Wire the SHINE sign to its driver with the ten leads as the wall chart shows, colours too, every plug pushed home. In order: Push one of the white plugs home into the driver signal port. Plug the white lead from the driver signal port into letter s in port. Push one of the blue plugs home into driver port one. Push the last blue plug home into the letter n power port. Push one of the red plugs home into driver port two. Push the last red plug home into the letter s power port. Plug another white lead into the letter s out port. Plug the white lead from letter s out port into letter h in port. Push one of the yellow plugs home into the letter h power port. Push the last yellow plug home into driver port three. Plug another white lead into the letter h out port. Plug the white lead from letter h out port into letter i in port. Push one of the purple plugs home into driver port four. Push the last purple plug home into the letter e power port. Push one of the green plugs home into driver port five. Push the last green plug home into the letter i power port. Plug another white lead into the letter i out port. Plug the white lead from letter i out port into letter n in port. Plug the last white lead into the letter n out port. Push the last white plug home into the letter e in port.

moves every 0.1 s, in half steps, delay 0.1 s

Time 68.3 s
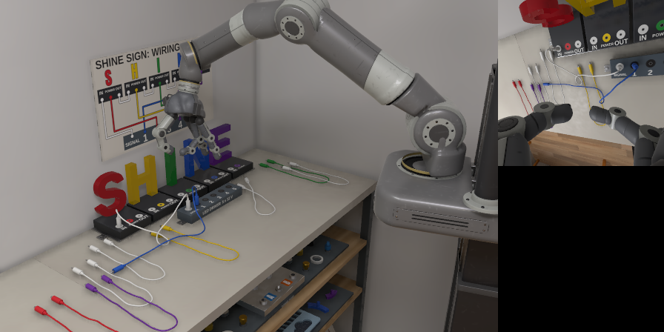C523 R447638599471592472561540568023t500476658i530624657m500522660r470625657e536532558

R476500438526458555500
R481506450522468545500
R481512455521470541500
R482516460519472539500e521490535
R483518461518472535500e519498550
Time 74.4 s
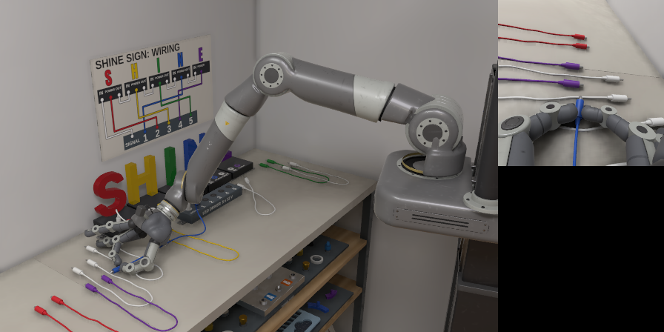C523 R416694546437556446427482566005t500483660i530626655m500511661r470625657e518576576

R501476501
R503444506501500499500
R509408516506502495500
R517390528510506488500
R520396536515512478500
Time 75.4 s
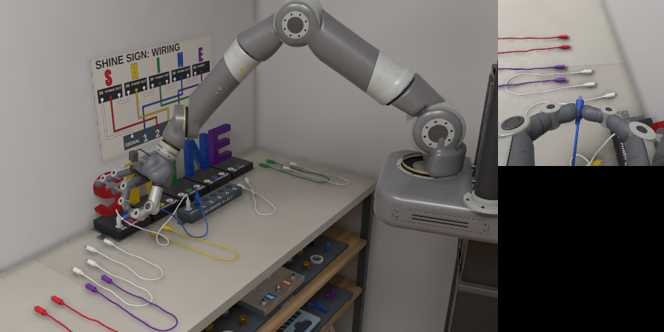C523 R424659561450582472438488577004t500483660i530626655m500511661r470625657e531538551

R527446562517536460500
R531448569518540457500e487518420
R536450578515550454500
R541454587511562450500e466546493
R547462593505568449500e464548549
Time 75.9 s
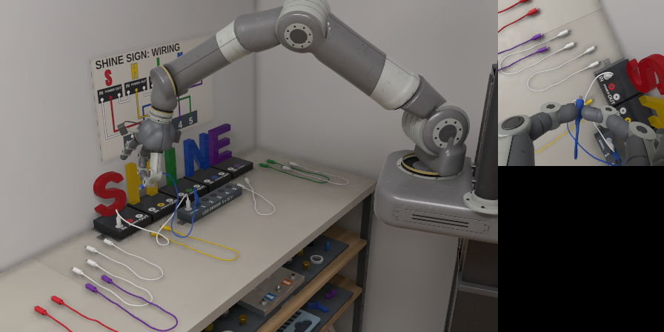C523 R434645580479598498470495595004t500483660i530626655m500511661r470625657e527542537

R549470596499572452500e467550592
R555476593493574457500e475554612
R564482591488580463500e482560611
R570488585483584467500
R571494578479586474500
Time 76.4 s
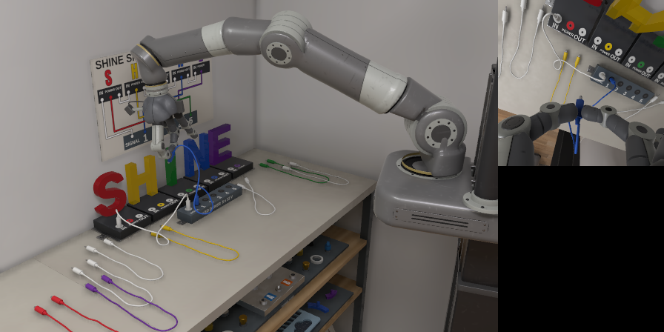C523 R449637604518598492539500592004t500483660i530626655m500511661r470625657e521556563

R564500577477588481500
R556504576478590485500
R542508578478588490500
R530512581479588495500
R522516586482590498500
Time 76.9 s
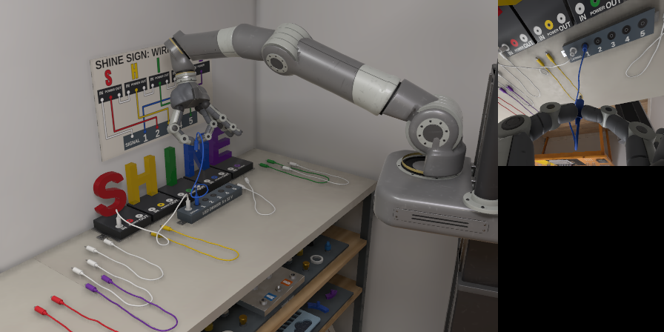C523 R463638625510590458595504531004t500483660i530626655m500511661r470625657e527564586

R516520591486590502500
R516526591488590505500
R517532590490590507500
R519536586494590508500e502482490
R524544583498592507500
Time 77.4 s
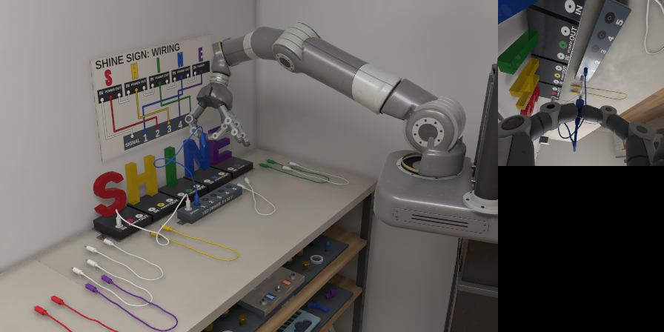C523 R467645649468583455585505447004t500483660i530626655m500511661r470625657e532563593

R525558578500584506500
R525574575501564504500
R521592570501542501500
R512608557503520500500
R504604540
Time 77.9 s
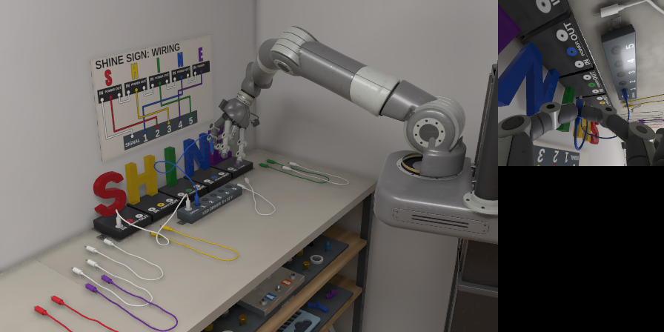C523 R472665671445581481540505408004t500483660i530626655m500511661r470625657e530572596

R498580521
R495550507
R497522500
R499504499
hold
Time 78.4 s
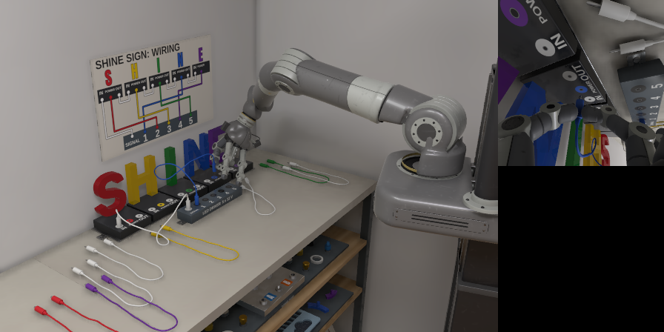C523 R472680675445581482539506408004t500483660i530626655m500511661r470625657e531581601

hold
hold
hold
hold
R500506500501500501500
R500514500503500503500e495508494
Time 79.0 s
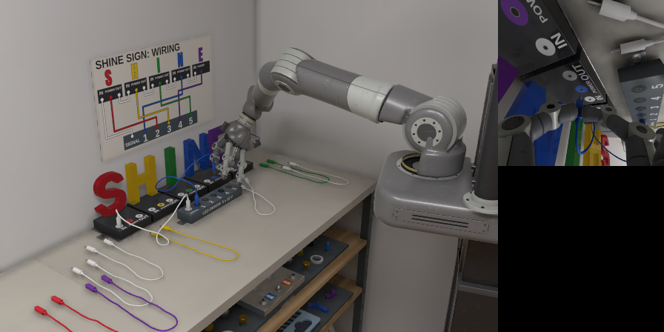C523 R472680675444581483539507408004t500483660i530626655m500511661r470625657e531581600

R500514500
R500512500
R501512499
R501510499
R500510500
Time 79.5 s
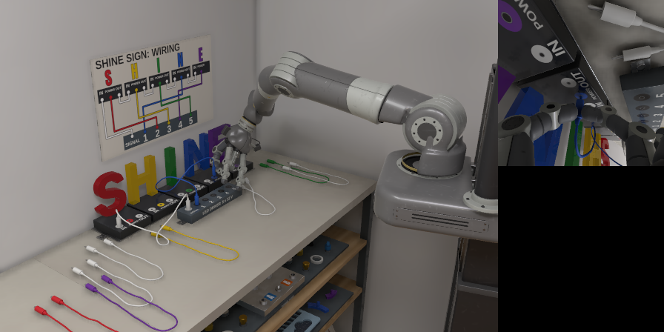C523 R472684675444581483539508408004t500483660i530626655m500511661r470625657e530583600

R500512500
R500512500i500499501r500501499
Ri500496505
R500506500i500492508
R500504500
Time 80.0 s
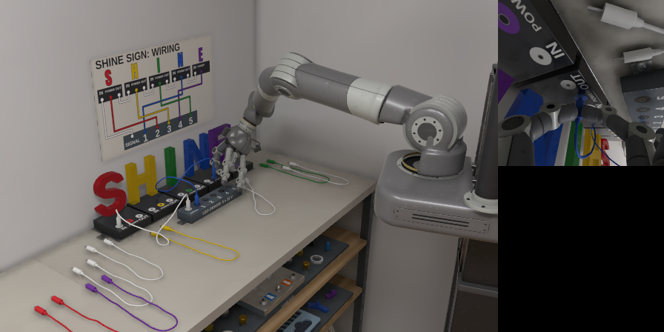C523 R472684675444581483539508408004t500483660i530627655m500510661r470625657e530583601

Ri500492508r500501499
hold
hold
Rt500515491i500499501m500478486r500501499
R500502500t500500499i500501499m500499500r500501500
Rt500498500m500501500
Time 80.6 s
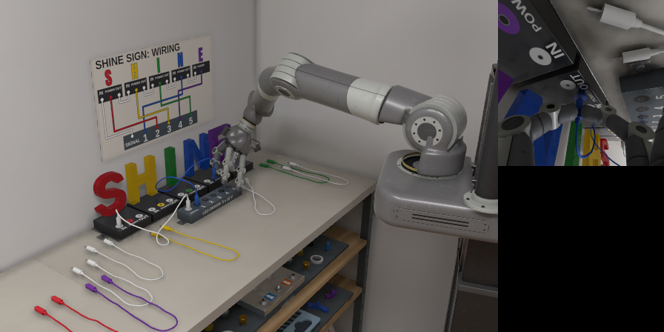C523 R472684675444581482540507409004t500483660i530626656m500510661r470624657e530584601

Rt500497500m500503500
Rt500496500m500505500r500499501
Rt500493499i500499501m500509499
Rt500496499r500501500
Rt500499498
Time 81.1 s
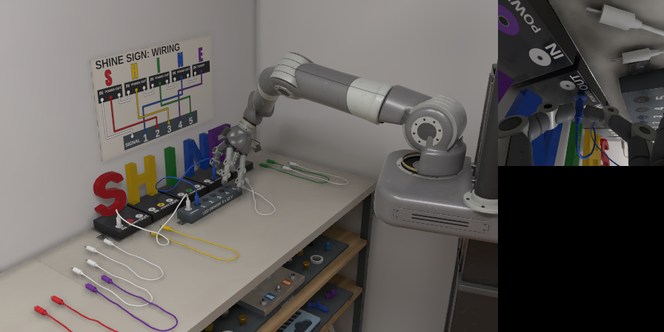C523 R472684675444581483540508408016t500478660i530627655m500516661r470624658e530583601

Ri500498502
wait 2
Rt500501500
Ri500497502
R497500500
R496494498503502489500
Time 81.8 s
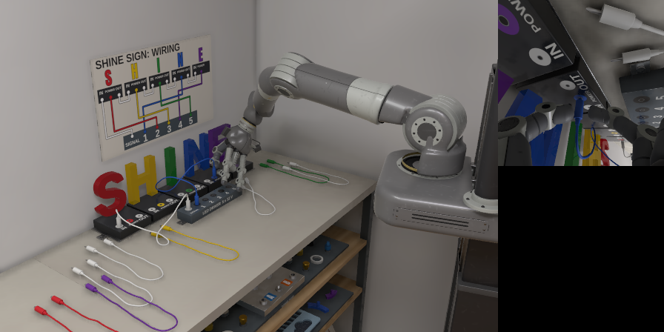C523 R472684675444581483540508408018t500478658i530627655m500520661r470624658e530583601

R492484500507502466500
R487476498512502451500
R487476498514502447500
R492482500510502458500i500501500
R497492500505502479500
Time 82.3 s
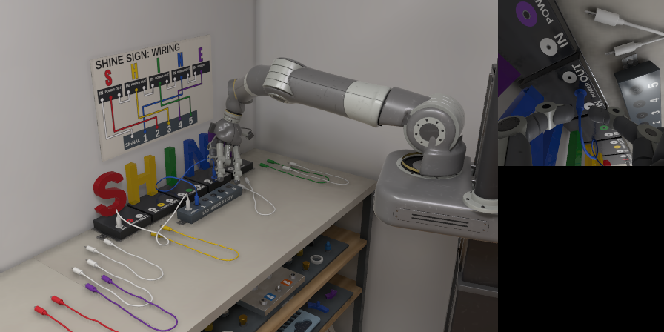C523 R471680675476597491540501408018t500478658i530624657m500520661r470623658e524587593

hold
hold
hold
R499500499t500505500m500494500
R499500499499498499500
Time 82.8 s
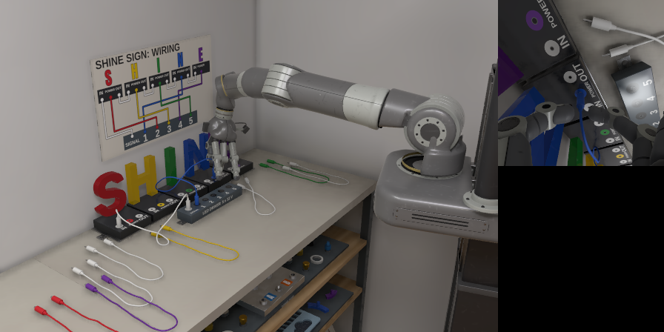C523 R471680675481598492539500408017t500479658i530625657m500519661r470623658e524588593

hold
R501500501500500500500t500504500m500494500
R500504500t500503500m500494500
R500508500t500504500m500494500
R500512500t500504500m500494500
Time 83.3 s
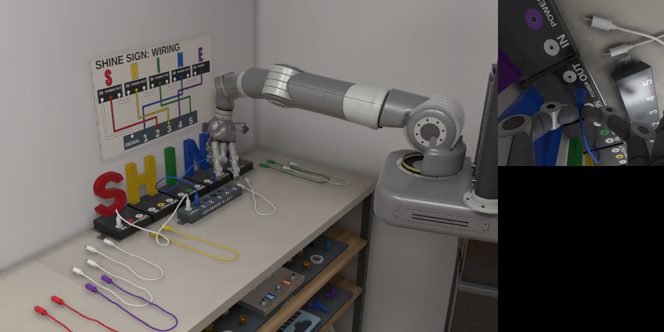C523 R471680674481598492540500408002t500485658i530625657m500510661r470623658e524588593

R501516501t500500499m500499499
R500522500t500503498i500498501m500494496r500499500
R500526500i500497503m500492496r500498501
R500528500t500504499i500497503r500498501
R500526500t500505498i500494505m500491496r500501499
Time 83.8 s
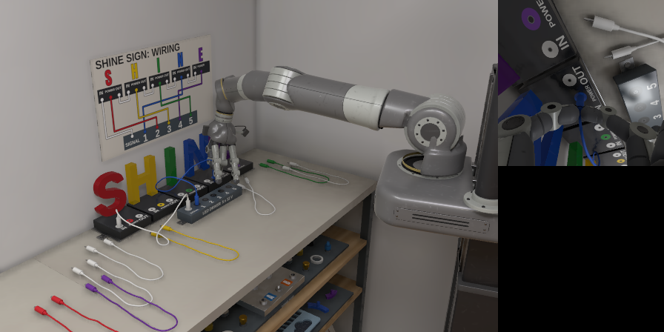C523 R471683675481598492540500408002t500485657i530623659m500510659r470617663e525590594

R500526500i500497503m500490496r500503498
hold
R500520500t500506498i500502498m500488496r500502498
R500516500
Rt500507498i500501499m500487495r500499501
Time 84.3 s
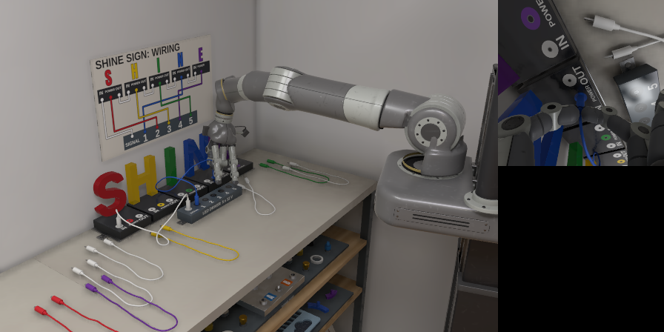C523 R471683675481598492540500408002t500486656i530617664m500511658r470619662e525590594

R500516500m500486495r500496503
hold
Rt500508497i500503498m500485494r500499501
R500516500i500504497m500485493r500499500
R500512500t500504498i500505496m500491496r500502498
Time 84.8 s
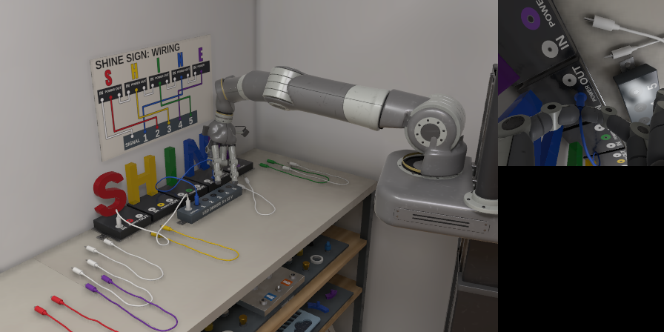C523 R471683675481598492540500408002t500486656i530617664m500510659r470616664e525590594

R500510500t500496500i500506495m500502499r500506495
R500506500t500491502i500505495m500510501r500510492
R500502500t500490502i500505495m500512502
Rt500491502i500504496m500513502
R499492499t500495501i500503497m500505501
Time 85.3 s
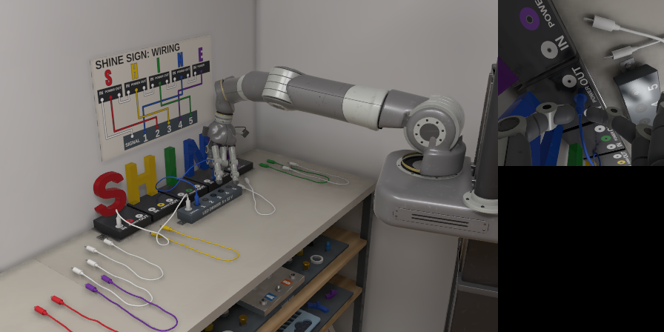C523 R471683675481598492539500408020t500478658i530620661m500521660r470624657e524590594

R499468499i500503497
R499440493m500499500
R494410476500496497500i500503497e489452467
R486394455500490494500i500506494
R475398434503476489500t500501500
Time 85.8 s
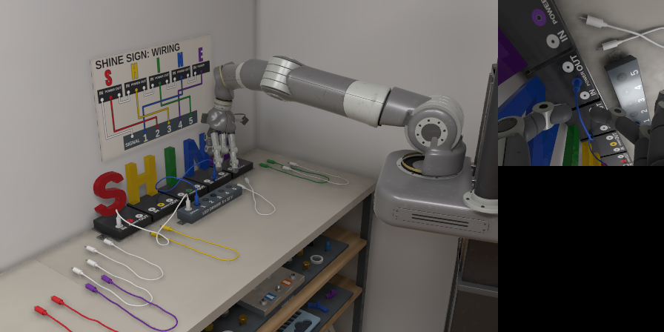C523 R469665669482598492542500409024t500475658i530618663m500522660r470625657e522579587

R467410419506462483500
R460426406508456479500
R458438398510452478500
R454448390511450479500
R451456387515448481500
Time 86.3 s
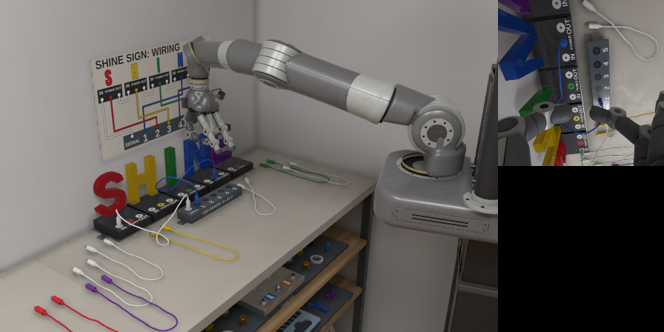C523 R459646644501600498575497434023t500476658i530619662m500522660r470625657e518568567

R450466383518448481500
R450474380519448482500
R449478382519448485500e494496392
R450484383520448487500e501500391
R452490382523448490500e508500387
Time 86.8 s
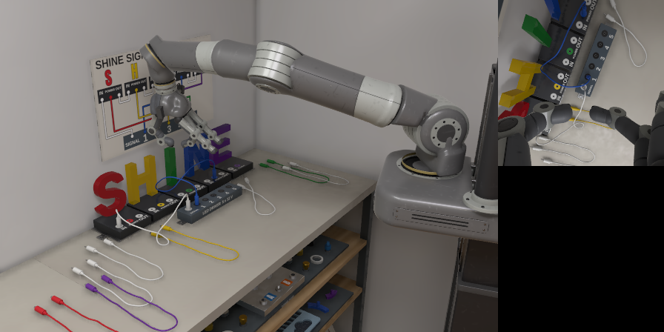C523 R446638612511597520597493477023t500476658i530619662m500522660r470625657e516564537

R452494382523448493500e515502386
R452498382523448495500
R451502385524448497500
R452506385524446500500
R453510383524446503500
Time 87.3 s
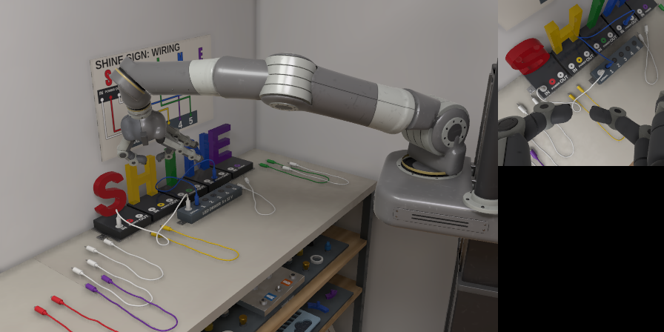C523 R432638580498589545596489526023t500476658i530619662m500522660r470625657e523565507

R454514385522448507500
R454518387522448510500
R453522389522448510500
R451528390521448511500
R454536393519448515500
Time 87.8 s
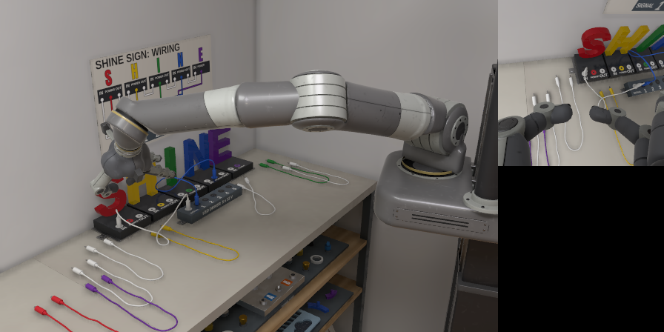C523 R418643549466577554572485567023t500476658i530619662m500522660r470625657e535569485

R454540396518448516500
R454546399515448516500
R452554403513450518500
R454564412510452520500
R457576417508456517500
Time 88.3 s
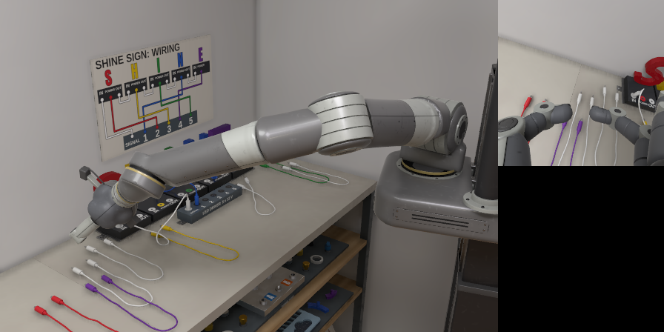C523 R405657520432562539535482592023t500476658i530619662m500522660r470625657e541576475

R459588432504468513500
R463598447502482509500
R473586470500492506500
R485562489
R494532503
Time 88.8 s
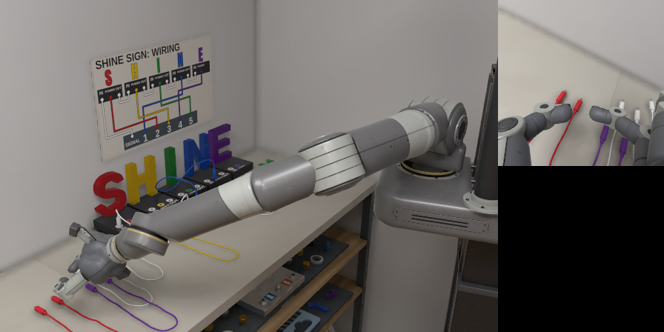C523 R396678507422556528521481596023t500476658i530619662m500522660r470625657e538595475

R498512504
hold
hold
hold
hold
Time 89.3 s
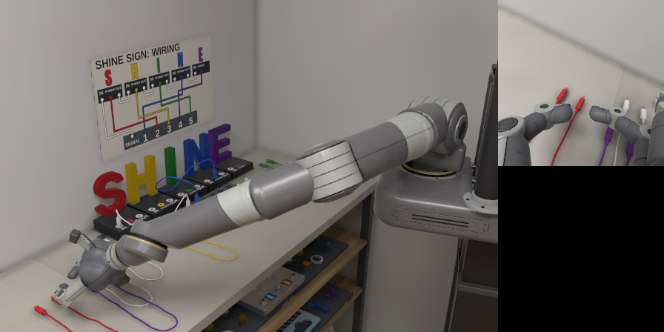C523 R396680507422556528521482596023t500476658i530619662m500522660r470625657e537596475

R500498503
hold
hold
hold
R480522510
R459546521
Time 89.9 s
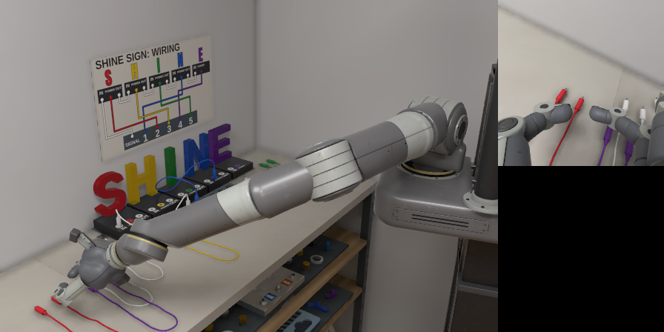C523 R396680508422556528521482596023t500476658i530619662m500522660r470625657e536598477

R458556522
R471550513500498500500
R487538506
R494530505
R496520501
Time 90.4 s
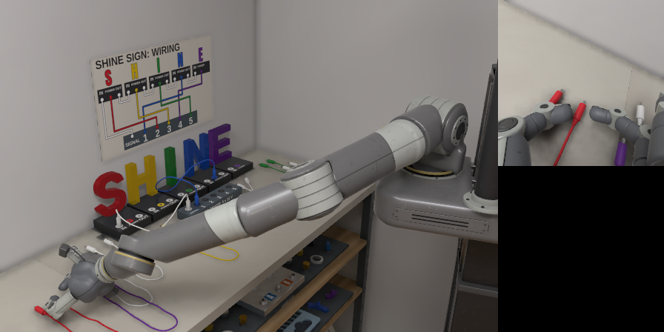C523 R388693512422556528521481596023t500476658i530619662m500522660r470625657e530613485

R499512501
hold
R500508503
hold
hold
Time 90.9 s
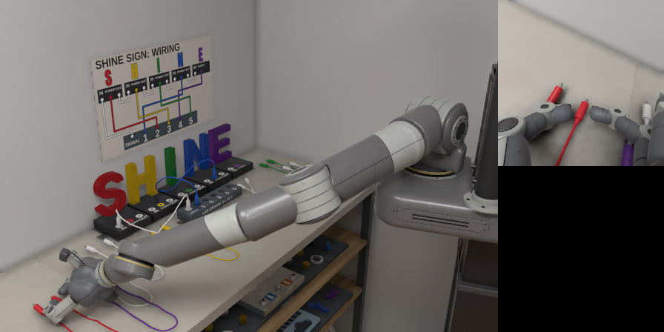C523 R387694512422556527521482596022t500477658i530619662m500522660r470625657e530613485

Rt500504500m500495500
hold
Rt500504500m500495500
Rt500504500m500495500
Rm500495500
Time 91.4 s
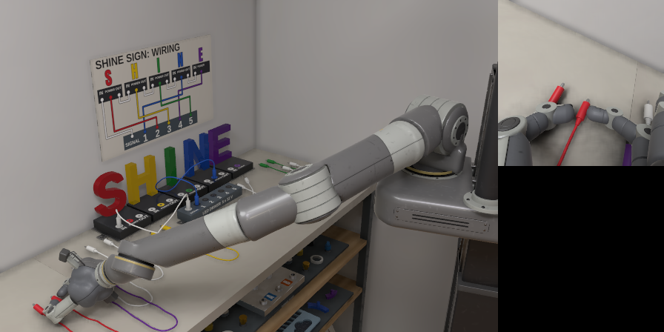C523 R387694511422556527520483596015t500479658i530619662m500517660r470625657e530613485

Rt500504500m500495500
Rt500504500m500495500
Rt500505500m500495500
Rt500504497i500505495m500493496r500499501
Rt500514492i500502498m500478486r500496503
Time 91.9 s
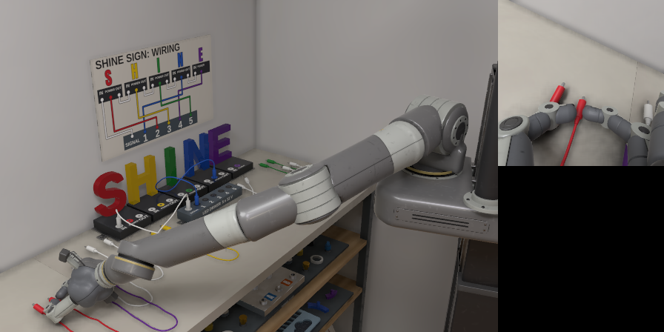C523 R387694511422556527521482596006t500483659i530619662m500511661r470625657e530613485

Rt500522485i500499501m500467473r500493506
Rt500525483i500495504m500464469r500493506
Rt500525482i500494504r500492506
Rt500526482i500494504m500463469r500492506
Ri500494504r500492506
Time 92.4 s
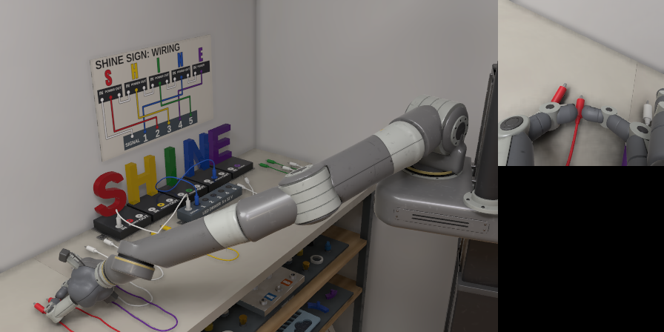C523 R387694511422556527521482596005t500483659i530612667m500511661r470615665e530613485

R501506504t500526481i500492505r500492505
Rm500462468r500492505
hold
Ri500516488m500462467r500513490
Ri500519486r500519484
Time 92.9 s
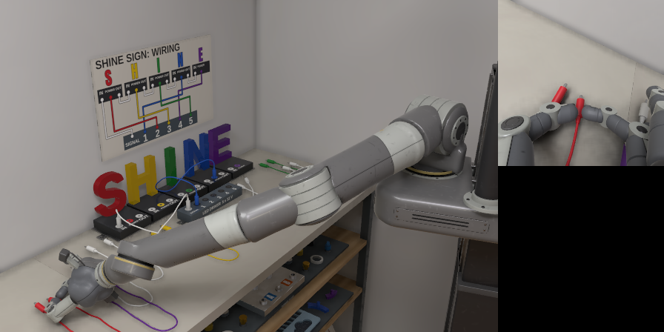C523 R387694512422556528521481596005t500483659i530604672m500511662r470610668e530614485

Ri500519485r500520483
Ri500511491r500511490
Rr500501499
Rr500496504
Rr500495505
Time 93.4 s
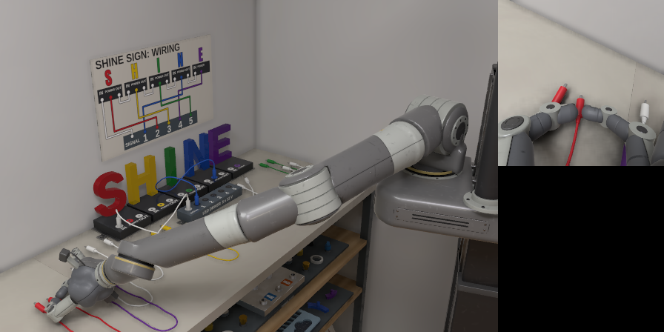C523 R387694512422556528521482596005t500483659i530627655m500511662r470628654e530614485

hold
hold
hold
R501478504
R505444509500502497500
R512408522497506494500
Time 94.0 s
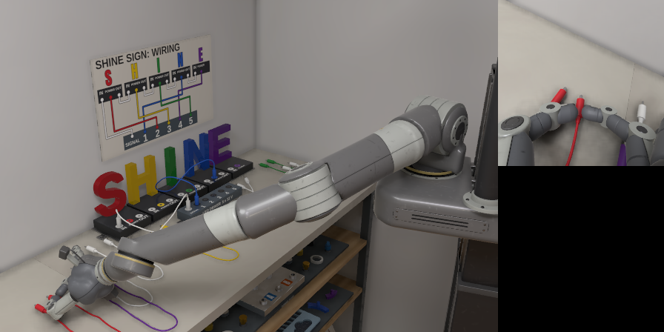C523 R387689513423557528521481596004t500483659i530627655m500511662r470625657e530607484

R521392535496512490500
R527390551491524481500
R534400561487534474500
R539408575483540469500
R543418585479542468500
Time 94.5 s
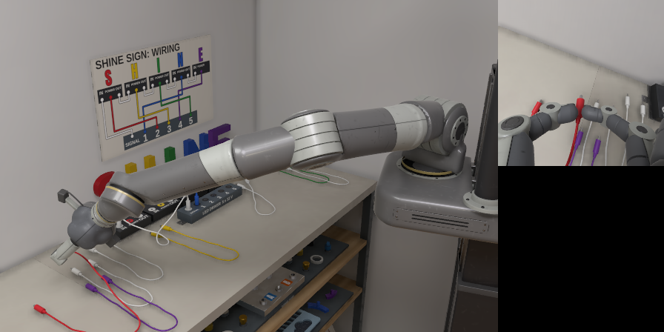C523 R396662527442572538541485590004t500483659i530627655m500511662r470625657e529581487

R547428593475544469500
R551438597473546470500
R553446603470546470500
R555454607466546472500
R556462612463546474500
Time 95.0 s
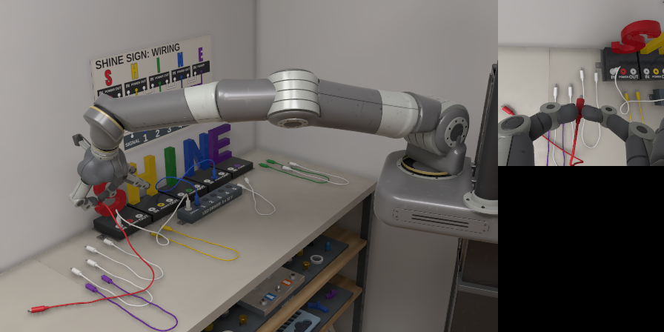C523 R410646554479593532572492569004t500483659i530627655m500511662r470625657e520569510

R559470612463546477500
R560476613461544481500
R561484615458544484500
R563490616457544488500
R563500616457544491500
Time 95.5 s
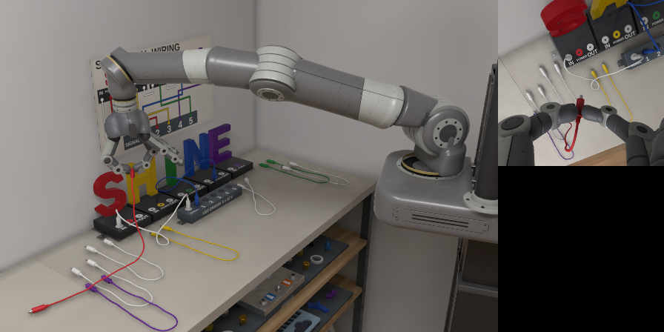C523 R427640584502600499593499535004t500483659i530627655m500511662r470625657e515566542

R564508615458542495500
R564516615458540498500
R564524612459538502500
R564534609462536505500
R563546605466534507500
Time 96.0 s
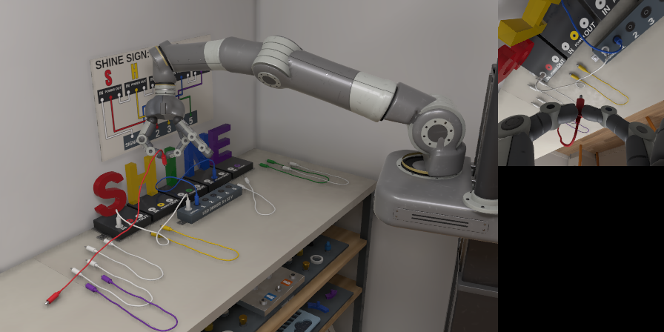C523 R444645614494592461600505497004t500483659i530627655m500511662r470625657e520568574

R559556598467530508500
R554572589474524507500
R546586580484518506500e525566572
R535600560493510504500e517578557
R524606541
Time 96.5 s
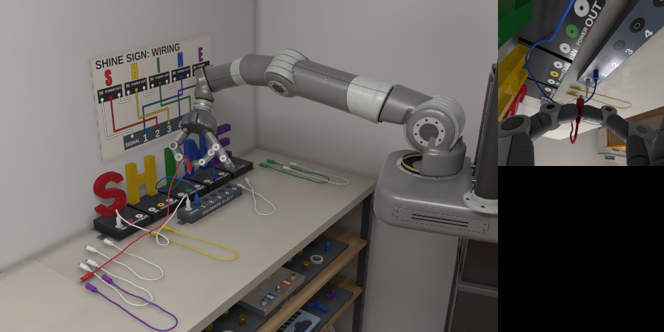C523 R456663635480582446597508477004t500483659i530627655m500511662r470625657e526580594

R513588523
R508564509501500501500
R512536492
R524518481
R532504473
